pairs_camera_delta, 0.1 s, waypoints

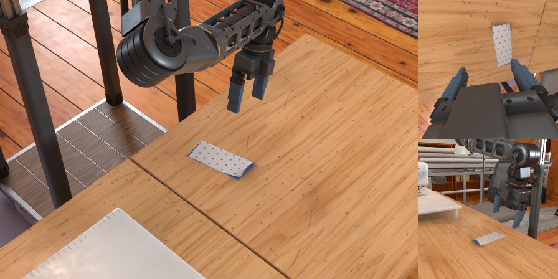R 85 -92 1605, -14 85 51, -58 35 -74, 94. Camera 1193, -4 -71 -71

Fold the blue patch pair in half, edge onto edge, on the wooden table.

done
